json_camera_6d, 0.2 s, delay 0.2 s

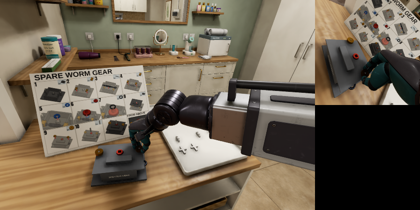R -62 144 530, -3 87 48, -69 -37 62, 16, tips 13 31 121, 23 63 123, 7 61 122, -8 29 66, -17 30 57. Base. Camera 1297, 4 -87 -50
{"arm": {"position": [-0.062, 0.144, 0.530], "rotation": [-0.724, 0.313, -0.615, -0.689, -0.372, 0.622], "gripper": 0.016, "thumb": [0.013, 0.031, 0.121], "index": [0.023, 0.063, 0.123], "middle": [0.007, 0.061, 0.122], "ring": [-0.008, 0.029, 0.066], "little": [-0.017, 0.030, 0.057]}, "base": [0.000, 0.000, 0.000]}

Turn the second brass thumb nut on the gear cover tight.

{"arm": {"position": [-0.063, 0.143, 0.529], "rotation": [-0.997, -0.067, 0.046, 0.073, -0.494, 0.867], "gripper": 0.001, "thumb": [0.019, 0.051, 0.113], "index": [0.021, 0.051, 0.119], "middle": [0.006, 0.053, 0.118], "ring": [-0.008, 0.029, 0.064], "little": [-0.017, 0.031, 0.057]}, "base": [0.000, 0.000, 0.000]}
